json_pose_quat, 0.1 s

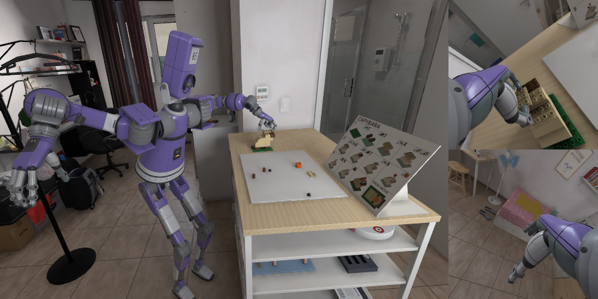R 209 -572 266, 0 0 -100, 54 -84 1, 96, tips 15 -12 123, 21 106 124, 4 106 125, -13 107 122. L 283 551 108, 0 0 -100, -74 -67 0, 26, tips 16 -19 107, 17 -76 108, 6 -45 62, -10 -43 56. Base. Camera 894 -683 553, -57 73 -38, 80 60 -6
{"right": {"position": [0.209, -0.572, 0.266], "rotation": [0.003, 0.959, 0.283, 0.000], "gripper": 0.096, "thumb": [0.015, -0.012, 0.123], "index": [0.021, 0.106, 0.124], "middle": [0.004, 0.106, 0.125], "ring": [-0.013, 0.107, 0.122]}, "left": {"position": [0.283, 0.551, 0.108], "rotation": [0.001, 0.915, -0.404, -0.001], "gripper": 0.026, "thumb": [0.016, -0.019, 0.107], "index": [0.017, -0.076, 0.108], "middle": [0.006, -0.045, 0.062], "ring": [-0.010, -0.043, 0.056]}, "base": [0.000, 0.000, 0.000]}

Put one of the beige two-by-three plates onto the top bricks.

{"left": {"position": [0.283, 0.551, 0.104], "gripper": 0.011, "thumb": [0.016, -0.030, 0.103], "index": [0.018, -0.063, 0.104]}}
